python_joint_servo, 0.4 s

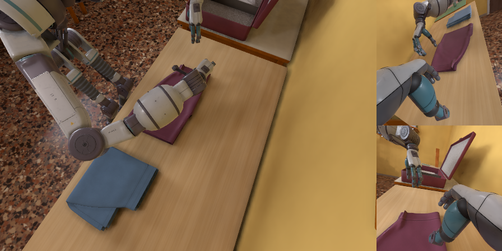R joints 93 33 -69 99 98 -53 -12, 670 108 921, -24 32 -91, 33 91 23, 87, tips 21 5 154, 30 111 154, 6 112 155. L joints 98 91 -76 127 98 -52 -23, 524 358 924, -2 4 -100, -57 82 5, 87, tips 21 -4 153, 30 -112 155, 6 -112 154. Torso joints 406. Base. Camera 840 -507 1699, -12 39 -91, 91 41 5
right.servo_j([1.628, 0.568, -1.198, 1.733, 1.713, -0.923, -0.217])
right.gripper.move(0.087)
right.move_thumb(0.021, 0.005, 0.154)
right.move_index(0.030, 0.111, 0.154)
right.move_middle(0.006, 0.112, 0.155)
left.servo_j([1.707, 1.583, -1.326, 2.222, 1.712, -0.899, -0.407])
left.gripper.move(0.087)
left.move_thumb(0.021, -0.004, 0.153)
left.move_index(0.030, -0.112, 0.155)
left.move_middle(0.006, -0.112, 0.154)
torso.move(0.406)
base.move(0.000, 0.000, 0.000)

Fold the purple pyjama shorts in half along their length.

right.servo_j([1.752, 0.492, -1.317, 1.695, 1.691, -0.943, -0.266])
right.move_index(0.030, 0.112, 0.155)
left.servo_j([1.708, 1.584, -1.325, 2.223, 1.713, -0.899, -0.408])
left.move_thumb(0.021, -0.005, 0.153)
left.move_index(0.030, -0.111, 0.155)
